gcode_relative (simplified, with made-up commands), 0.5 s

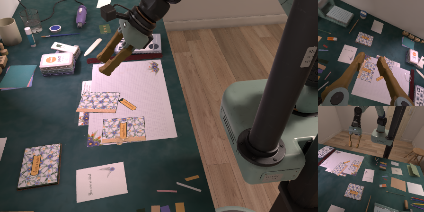R 197 432 296, -5 68 -73, 99 13 4, 33. Camera -375 371 695, 71 -8 -70, -12 -99 -1

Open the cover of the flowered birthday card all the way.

G91 G1 X0.1 Y0.7 Z-41.1
